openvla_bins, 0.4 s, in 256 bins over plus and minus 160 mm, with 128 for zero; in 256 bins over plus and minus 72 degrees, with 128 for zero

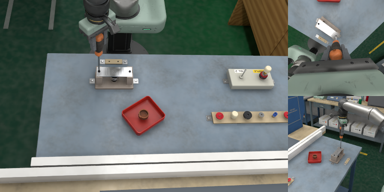R -153 -175 1080, -10 52 85, -71 56 -43, 33. Base. Camera 1067, 10 -52 -85

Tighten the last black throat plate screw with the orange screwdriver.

129 125 123 132 106 92 53 128 128 128
